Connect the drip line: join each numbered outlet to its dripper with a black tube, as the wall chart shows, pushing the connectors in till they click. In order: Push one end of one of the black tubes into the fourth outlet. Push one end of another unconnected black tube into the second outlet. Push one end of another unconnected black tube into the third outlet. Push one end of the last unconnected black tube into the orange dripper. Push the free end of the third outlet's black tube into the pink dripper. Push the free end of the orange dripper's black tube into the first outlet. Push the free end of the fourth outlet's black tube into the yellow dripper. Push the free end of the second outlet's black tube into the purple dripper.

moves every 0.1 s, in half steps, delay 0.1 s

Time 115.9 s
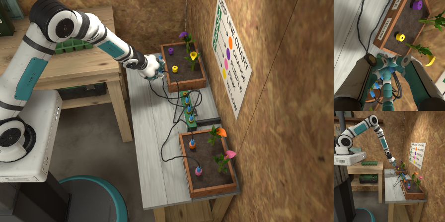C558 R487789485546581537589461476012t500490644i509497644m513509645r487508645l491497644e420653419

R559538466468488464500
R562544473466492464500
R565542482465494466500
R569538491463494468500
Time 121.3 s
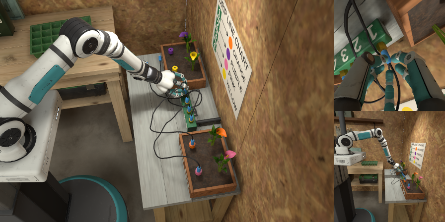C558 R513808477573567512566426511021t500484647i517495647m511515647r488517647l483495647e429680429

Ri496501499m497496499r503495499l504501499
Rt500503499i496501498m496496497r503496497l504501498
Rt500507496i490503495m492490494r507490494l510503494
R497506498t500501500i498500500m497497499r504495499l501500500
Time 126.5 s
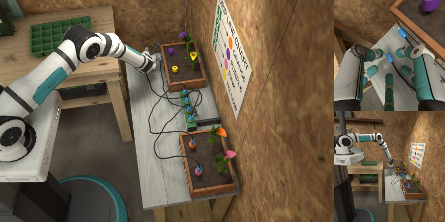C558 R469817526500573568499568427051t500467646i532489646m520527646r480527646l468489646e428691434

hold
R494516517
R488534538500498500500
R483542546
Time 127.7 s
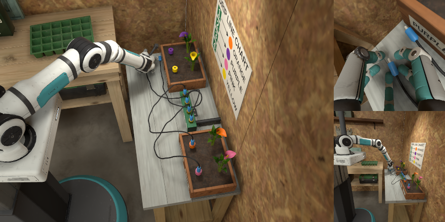C558 R467830537499574568500568426036t500474646i526492647m516520646r484521646l474492647e425708438

R498506496t500511500i489504500m500503500r500503500l512503500
R498506496t500503498i495502497m495496497r506496497l505501497
R498506499t500507496i489504494m489490494r511490494l512503494
R498508496t500510494i484505490m485484491r515484491l515505490
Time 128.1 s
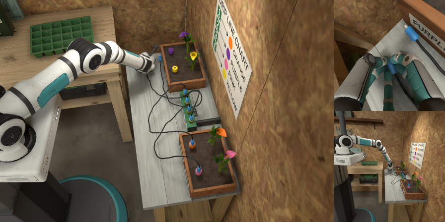C558 R467831537499573568500568427020t500486646i514495647m514514646r486514646l486495647e425710438

R498506496t500511494m484486490r516486490l515505491
Rt500507497i491503495m486491492r514491492l509503495
R497502498t500502499i497502498m490496496r510497496l503502498
Rt500501499i498501499m491498497r509498497l502501499
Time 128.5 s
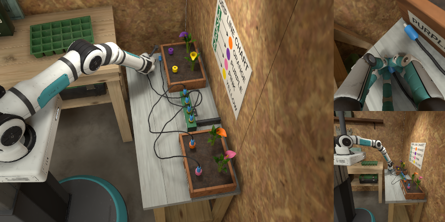C558 R467832536499573568500568427012t500489645i510496643m513508645r486508645l490496643e425711438

Rt500501499i499501499r509499497
R497500498
R497486498r509498497
R497468498499498497500
R499440497497492486500t500503499i497502499
R501422491493488474500i496502498m490496495r510496495l504502498
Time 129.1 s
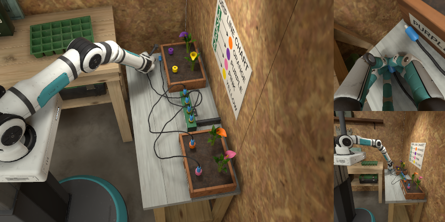C558 R467829537500574568501568426014t500488645i510496643m513509646r486509646l490496644e425708438

R500424488490482463500t500504498i495502497m489495494r511495494l505502497
R501436487484478457500t500504498i495502497m489494494r512494494
R503444483481478455500t500502499i498501499m491497497r509497497l502501499
R507448481483478456500
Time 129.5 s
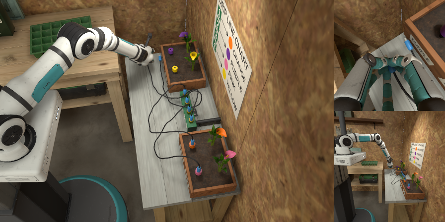C558 R468814535510577563527558423013t500489645i509497643m513509646r486509646l490497643e422690439

R504464482485482467500
R502478485488488478500m490496496r510496496l503501499
R503484488491492485500t500504498i496501498m490495495r511495495l504502498
R502484485491492485500i495502497m489494494r512494494l505502497
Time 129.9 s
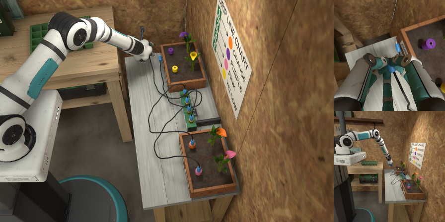C558 R470807532522580556549540423014t500488645i510497644m513509647r486509646l490497644e418681439

R502484485491492485500t500505497i494502496m488493493r512493493l506502496
R502484485491492485500t500502499i498501499m491496496r510497496l502501499
R501486487492494486500
R499488490495496490500
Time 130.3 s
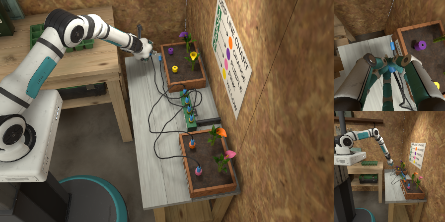C558 R472804530528580552558529424013t500489645i509497643m513509646r486509646l491497644e417678438

hold
Rt500503499i497501499r510496496l503501499
Rt500504498i496501498m489494495r511495495l504501498
Rt500505498i495502497m489493494r512494494l505502497
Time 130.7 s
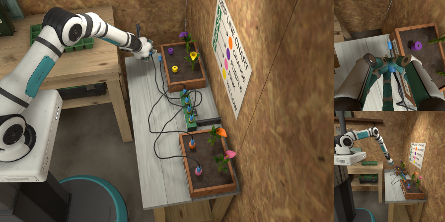C558 R472802529531580551561525425014t500488645i510497644m513509647r486509646l490497644e416676438

Rt500503499i497501499m490496496r510496496l503501499
hold
Rm490496496
Rm490495495l503501498
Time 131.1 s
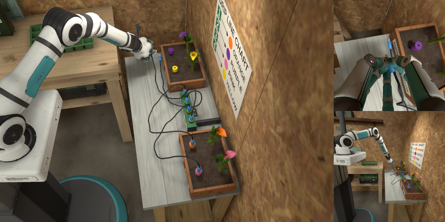C558 R472802529531580551561525424013t500489646i509497644m513509647r486509647l490497644e416676438

R496496495t500504498
R496486495
R496476495501500498500
R497474493
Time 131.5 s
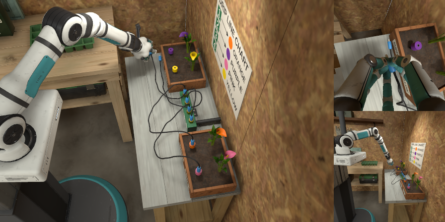C558 R472801529531580551561525424013t500489645i509497644m513509647r486509647l490497644e416676438

R497476493498496499500
R498482492497494498500
R498482492495494497500
R498482492494492499500e498492499
